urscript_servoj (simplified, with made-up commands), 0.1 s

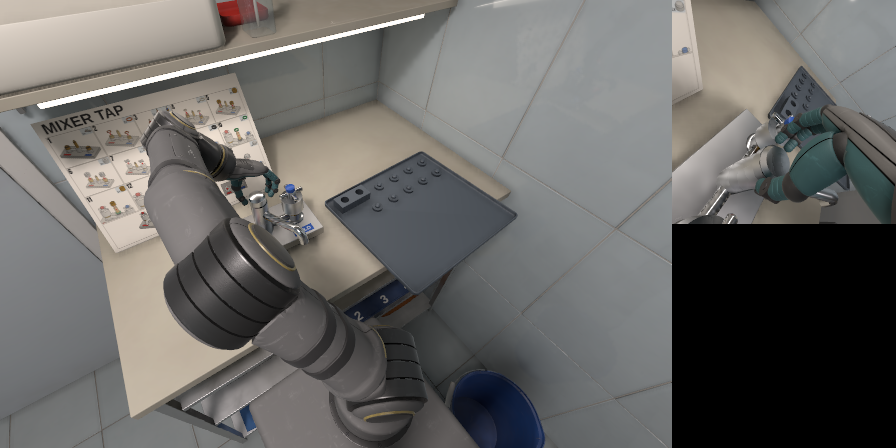R joints 120 -31 117 89 -10 78 95, 480 -6 138, 0 0 -100, -3 -100 0, 42, tips 13 12 105, 21 66 105, 5 67 105. Torso joints 464. Base. Head -34 50. Camera 3 116 592, 53 -36 -76, -56 -83 0
servoj([2.0900, -0.5337, 2.0434, 1.5481, -0.1760, 1.3565, 1.6494])
rq_move(121)
set_thumb([0.013, 0.012, 0.105])
set_index([0.021, 0.066, 0.105])
set_middle([0.005, 0.067, 0.105])
set_torso([0.464])
set_base([0.000, 0.000, 0.0000])
set_head([-0.6001, 0.8712])

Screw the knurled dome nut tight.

servoj([1.8589, -0.1643, 1.9822, 1.8612, -0.5127, 0.9670, 1.3557])
rq_move(120)
set_base([0.000, 0.000, -0.0001])
set_head([-0.6024, 0.8718])
